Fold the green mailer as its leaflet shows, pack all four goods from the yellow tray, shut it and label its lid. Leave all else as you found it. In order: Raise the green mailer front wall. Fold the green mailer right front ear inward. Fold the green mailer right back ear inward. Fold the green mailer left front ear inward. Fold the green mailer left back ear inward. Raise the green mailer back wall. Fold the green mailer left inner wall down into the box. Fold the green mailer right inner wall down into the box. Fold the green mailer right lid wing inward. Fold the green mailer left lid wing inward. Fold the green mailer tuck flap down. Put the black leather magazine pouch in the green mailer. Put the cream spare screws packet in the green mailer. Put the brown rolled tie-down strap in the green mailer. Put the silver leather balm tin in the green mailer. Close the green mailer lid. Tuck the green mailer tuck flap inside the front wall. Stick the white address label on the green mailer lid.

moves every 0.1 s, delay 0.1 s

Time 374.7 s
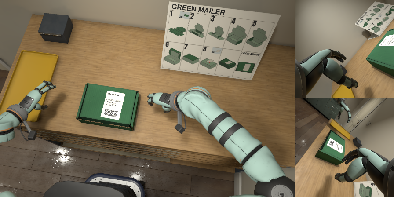C569 R514691315497600502415496552041t512513604i518566605m504566606e573629244 L413693325519588543464547419070t512502604i520420605m506420605e333692258

hold
hold
hold
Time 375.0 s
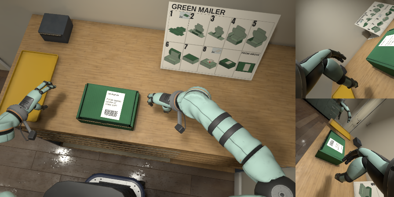C569 R514691315497600502415496552041t512513604i518566605m504566606e573629244 L413693325519588543464547419070t512502604i520420605m506420605e333692258

done
